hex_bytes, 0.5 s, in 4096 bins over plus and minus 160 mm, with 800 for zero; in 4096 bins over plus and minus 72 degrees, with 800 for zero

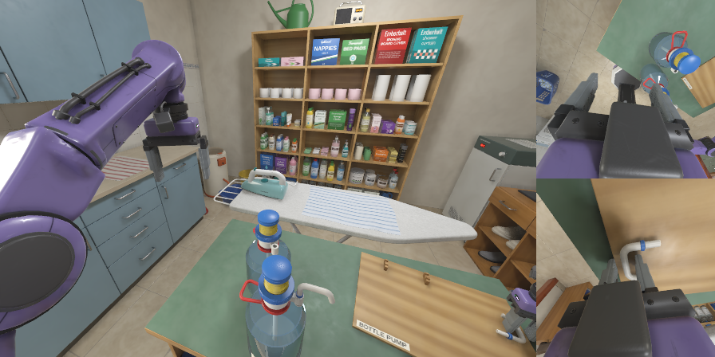R 697 618 301, 0 100 0, -89 0 46, 34. L -196 191 412, 0 100 0, 99 0 12, 94. Base. Camera 640, 0 44 90, 100 0 0

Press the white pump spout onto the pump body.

80080080080080180EFFF800800800800800800000800800800
